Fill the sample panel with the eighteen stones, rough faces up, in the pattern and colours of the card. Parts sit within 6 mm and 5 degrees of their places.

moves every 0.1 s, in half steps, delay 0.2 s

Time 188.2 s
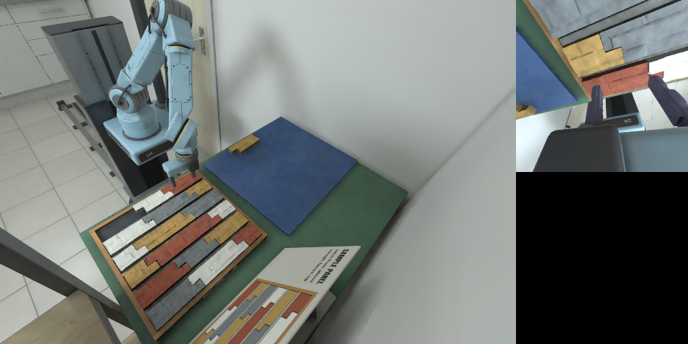C548 R456660386500600500433500426060e439556446

R561500599500418500500e487484545
R562500600501418501500e490488545
R562500600501420501500e493492539
R562500600501422499500e496494537
R562500600501426499500
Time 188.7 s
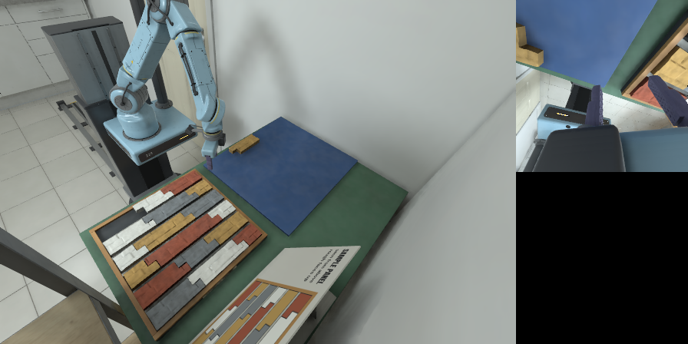C548 R472660413499600500504500400060e436552458

R562500600500430500500
R563500602500434500500
R555506593500442500500
R545516573500454500500
R529524547501472499500
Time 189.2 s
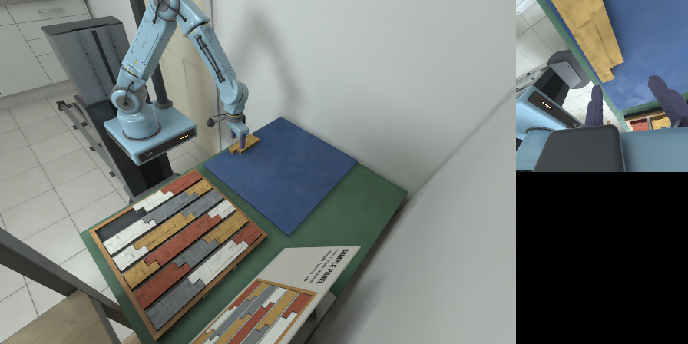C548 R489661440499600499563500423060e437552467

R514528525501486499500
R504522507
R500512500
hold
hold
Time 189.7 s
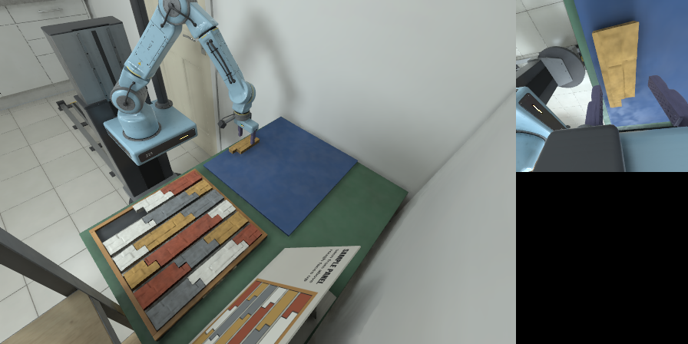C548 R493666447500600500574500432060e441555468

R501500499
hold
hold
R499512501
R497524500e515512505
R500528500
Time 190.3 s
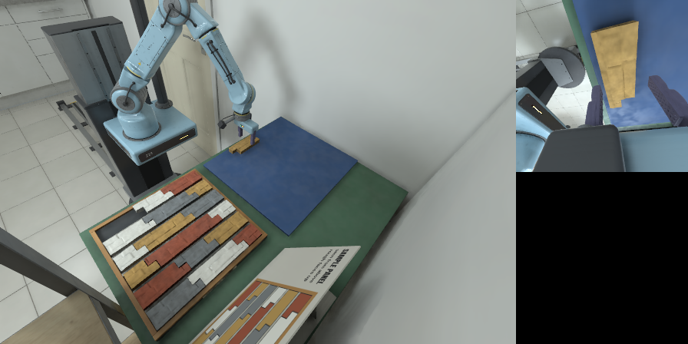C548 R493666447500600500573500432060e442556468

R500524500
R500518500
R500512500
hold
hold
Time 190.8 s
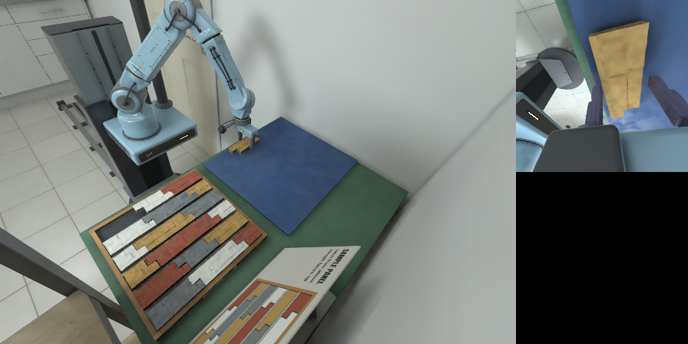C548 R493673447500600500573500432060e445559468

hold
R500500500500500500483
hold
hold
hold
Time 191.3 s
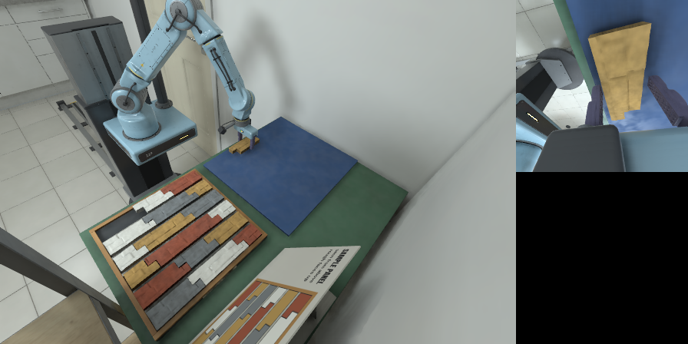C548 R493673447500600500573500432052e445559468

hold
hold
R500492500500500500490
R500476500
R495454494500510500500
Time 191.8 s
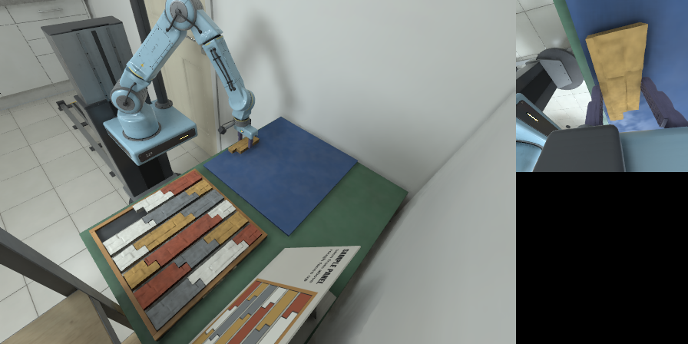C548 R492673447500600500573500432049e445558468

R485434481500524500500
R468438459500538500500
R446462433500552500500
R433482412501564501500e474484478
R428494406501570501500e484490477
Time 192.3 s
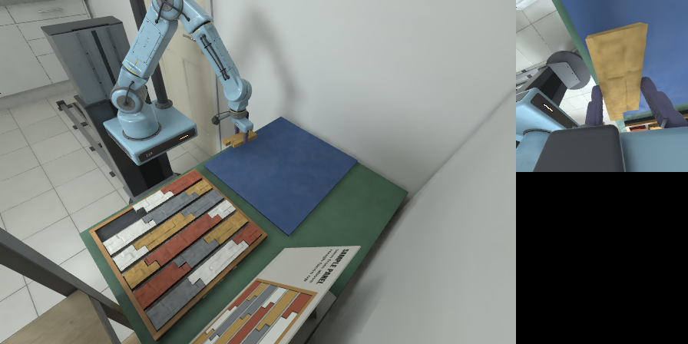C548 R486659438500600500552500414049e435551467

R428498406500574500500
R428500406499576501500
R428500406499580501500
R429500408500580500500
R429500408500580500500e511510468
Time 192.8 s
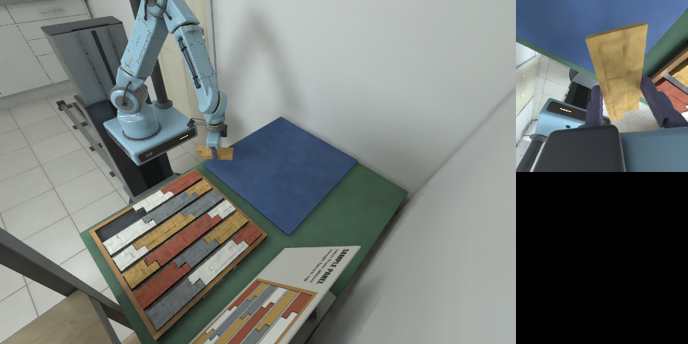C548 R466659412500600500483500401049e432549458

R428500406499582501500
R429500408499584501500
R429500408500584500500
R430500409500582500500
R429500408500582500500e525534444
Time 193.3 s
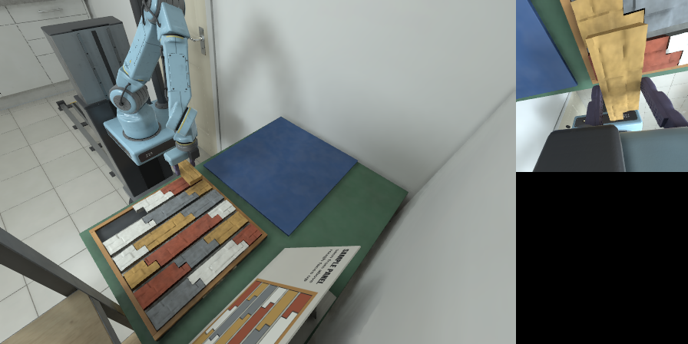C548 R447659387500600500419500442049e436553447

R428500409500580500500e527540440
R428500406499580501500
R428498406499576501500
R426498405500574500500
R428500406500570500500
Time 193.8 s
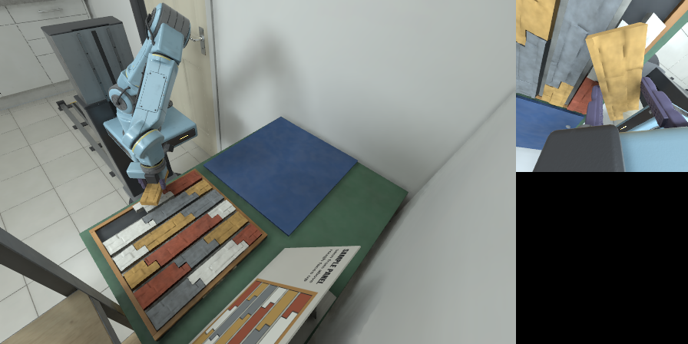C548 R428659362500600500401500514049e441564429

R428502406500568500500e497556414
R434508416500558500500e492556420
R446518433500546500500
R466526457499528501500
R487528482499512501500
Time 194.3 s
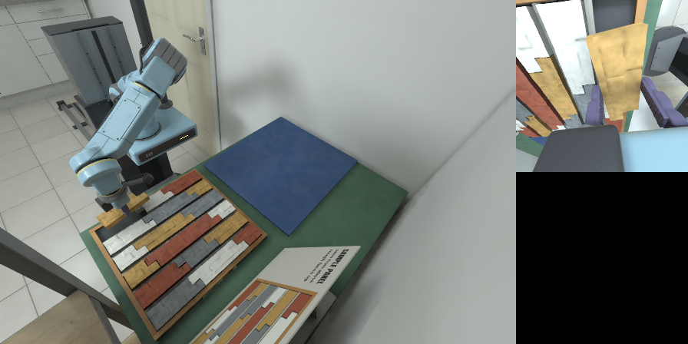C548 R410661338500600501425500566049e440578407

R496522496
hold
R500502500500500500500
hold
hold
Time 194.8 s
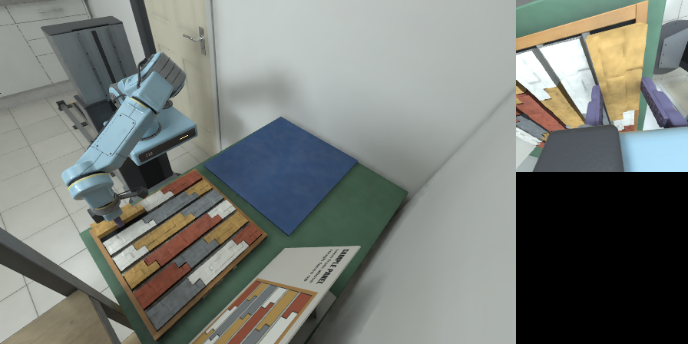C548 R408665336500600500429500570049e440582404

hold
R501502501
R501508501
R501518501
R499524501
R499522501
R500518500
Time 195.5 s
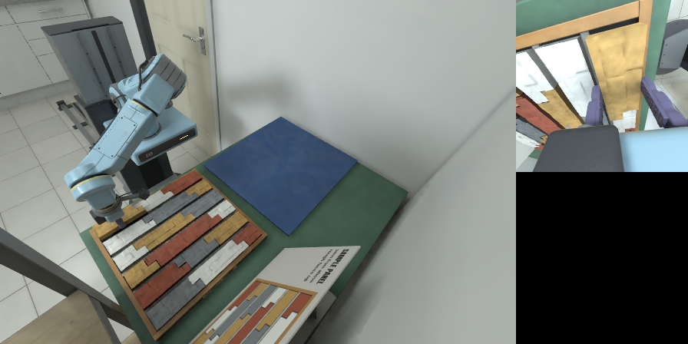C548 R408669336500600500429500570049e440584403

R500512500
R500506500
hold
hold
R500502500499500499514
R500502500499500499511
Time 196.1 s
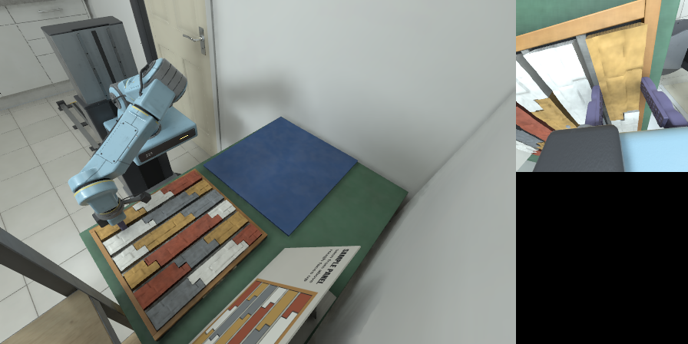C548 R408672336500600500429500570049e441585402

hold
hold
R500490500
R500474500
R503452503e499478517
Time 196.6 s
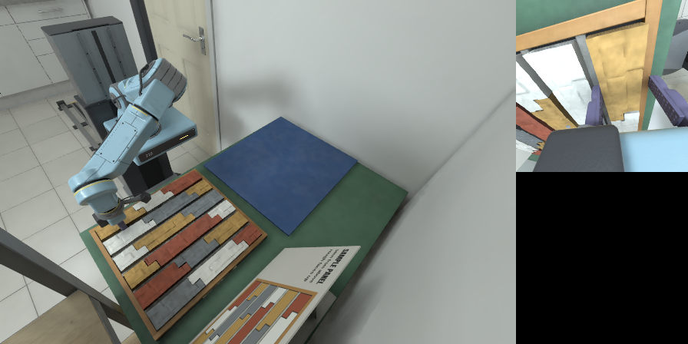C548 R408671336500600500429500570060e440584402

R510428508
R529426525
R556438552
R579458574
R587476580e543478594
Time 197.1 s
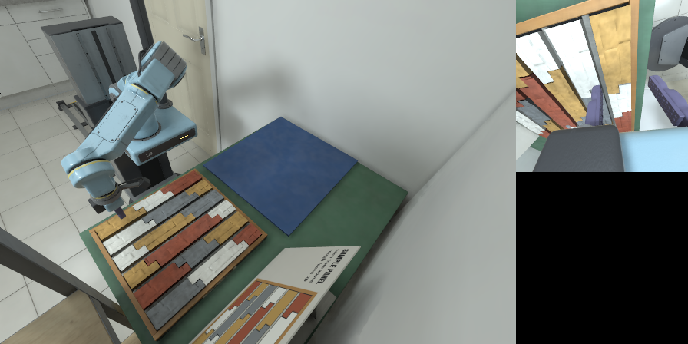C548 R415655342501600499429501570060e442574413

R588484582e544488595
R591488585
R590488583
R590488583
R591486585e524500594
